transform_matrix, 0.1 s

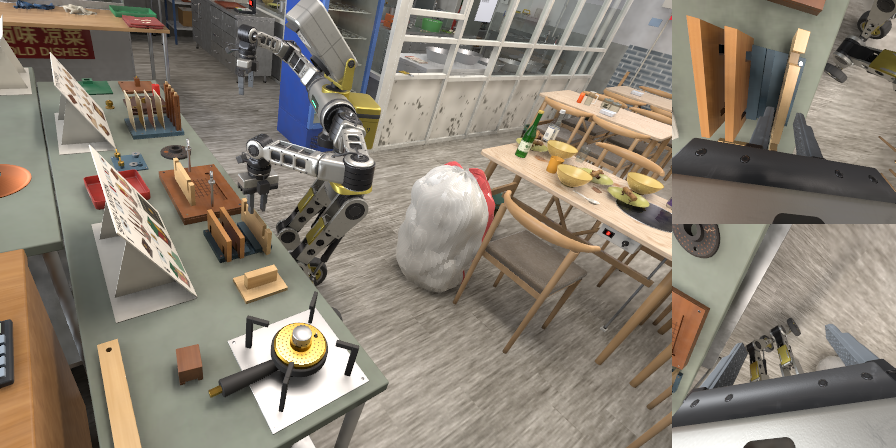R 340 -311 1075, 0 0 -100, -36 -93 0, 110. L 335 355 918, 0 0 -100, -94 -35 0, 29. Base. Camera 433 1355 1603, -28 -77 -58, -96 23 16
right matrix: 0.932 -0.362 0.003 0.340 -0.362 -0.932 0.004 -0.311 0.001 -0.004 -1.000 1.075; gripper: 0.110
left matrix: 0.346 -0.938 0.002 0.335 -0.938 -0.346 0.000 0.355 0.001 -0.001 -1.000 0.918; gripper: 0.029
base: 0.000 0.000 0.000

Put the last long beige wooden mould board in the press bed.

right matrix: 0.932 -0.362 0.003 0.340 -0.362 -0.932 0.003 -0.311 0.001 -0.004 -1.000 1.075
left matrix: 0.346 -0.938 0.003 0.335 -0.938 -0.346 -0.003 0.355 0.003 -0.002 -1.000 0.892
